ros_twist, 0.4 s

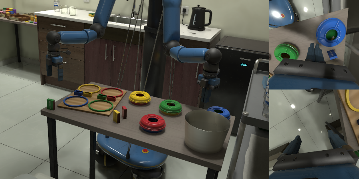R 539 -214 67, 0 0 -100, 0 100 0, 94. L 208 565 92, 0 0 -100, 14 99 0, 6. Base. Camera 1424 1099 653, -72 -58 -38, -65 76 7

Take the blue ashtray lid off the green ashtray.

right_twist: {linear: {x: 0.000, y: 0.000, z: 0.000}, angular: {x: 0.00, y: 0.00, z: 0.00}}
right_gripper: {position: 0.094}
left_twist: {linear: {x: -0.071, y: 0.143, z: -0.032}, angular: {x: -0.01, y: 0.00, z: -0.10}}
left_gripper: {position: 0.008}
cmd_vel: {linear: {x: 0.000, y: 0.000}, angular: {z: 0.000}}
